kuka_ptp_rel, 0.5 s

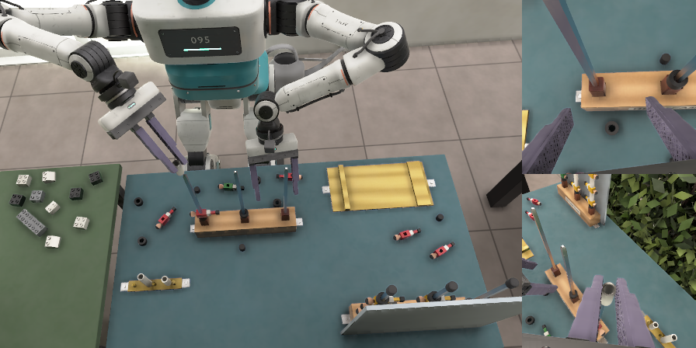R joints 133 39 -107 107 -71 50 22, 508 -29 1085, 48 52 -71, 74 -68 1, 17. L joints 115 42 -124 130 -117 69 104, 452 185 814, 47 7 -88, 16 -99 1, 95. Torso joints 250. Base. Camera 943 182 1835, -47 -3 -88, 1 100 -4

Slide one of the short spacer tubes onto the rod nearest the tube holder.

R: PTP_REL {A1 0.14, A2 -1.31, A3 0.11, A4 -0.41, A5 -0.19, A6 -0.21, A7 1.02}
R: GRIP(0.2)
L: PTP_REL {A1 0.33, A2 2.52, A3 -0.81, A4 0.19, A5 0.19, A6 -0.50, A7 -2.12}
